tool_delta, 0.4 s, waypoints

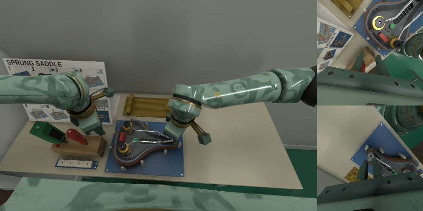R 67 474 191, 0 100 0, -62 0 -78, 14. L -211 455 210, 1 100 1, 46 0 -89, 34. Base. Camera 615, 0 83 56, 100 0 0

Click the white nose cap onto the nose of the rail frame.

R497505509500500500494 L500500500 B500500500
